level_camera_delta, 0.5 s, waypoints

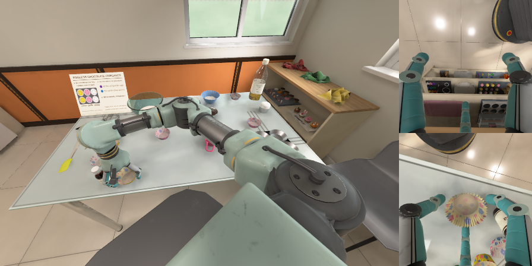R -301 519 276, 0 100 0, -99 0 13, 85, tips 0 -51 147, 43 25 147, -44 25 147. L -503 407 -447, 0 100 0, 77 0 64, 142, tips 0 82 147, 71 -41 147, -71 -41 147. Base. Head -40 45. Camera 547, 0 70 71, 100 0 0

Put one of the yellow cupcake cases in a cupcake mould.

R500496500500500500489t500505500i496497500m505497500 L500500500 B500500500 E500500
